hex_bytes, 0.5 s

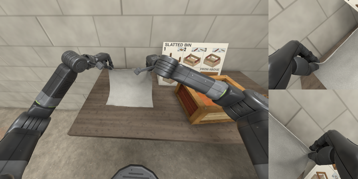R 90 298 478, 5 87 49, -18 -47 86, 0, tips 16 42 124, 24 51 126, 3 45 124, -10 43 56, -22 42 51. L -150 297 502, 23 88 42, -34 48 -81, 0, tips 16 -39 125, 25 -49 125, 6 -47 126, -11 -43 56, -22 -42 51. Base. Head 3 35. Camera 468, -1 70 71, 100 1 0

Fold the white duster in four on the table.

7FF80B822800800800FFF8008008008008008008008008008008008008008008007F97F6821800800800FFF800800800800800800800800800800800800800800800800800800800800
